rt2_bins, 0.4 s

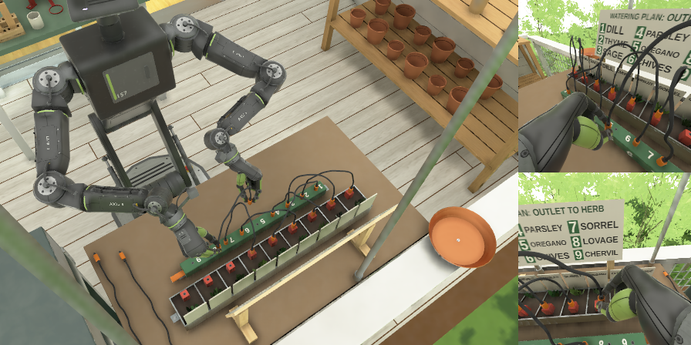R 660 -40 986, 21 58 -78, 94 -34 0, 1, tips 15 36 124, 16 58 126, 7 45 63, -10 43 56, -22 42 51. L 557 143 936, 51 -33 -79, -56 -83 -1, 1, tips 15 -36 124, 16 -60 125, 7 -45 63, -10 -43 56, -22 -41 51. Base. Camera 1132 -247 2206, -43 31 -85, 56 83 3

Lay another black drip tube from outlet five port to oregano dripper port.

0 151 138 96 128 128 128 254 128 131 126 128 125 126 128 128 128 128 128 128 128 128 128 156 128 98 128 128 128 255 129 121 125 129 134 125 128 128 128 128 128 128 128 128 128 128 128 128
